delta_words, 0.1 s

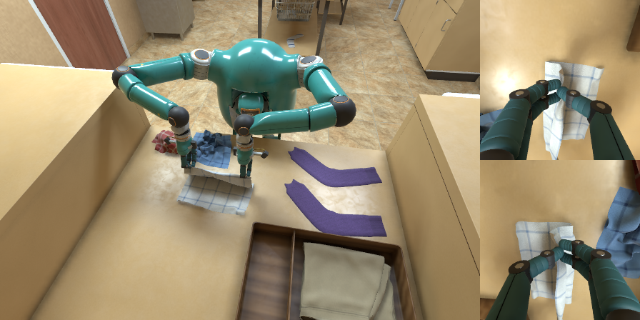R -242 784 634, -2 99 -12, 21 12 97, 0, tips 0 -3 141, 12 6 145, -12 6 144. L -17 783 579, -3 99 -12, -21 -12 -97, 0, tips 0 4 142, 12 -6 145, -12 -6 145. Base. Camera 878, -4 77 64, 100 5 0

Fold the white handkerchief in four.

R left 5 down 12 near 17 tipnear 1t500512493i500488494m500488494 L left 5 down 13 near 17 tipnear 1t500485492i500515493m500514493 B500500500
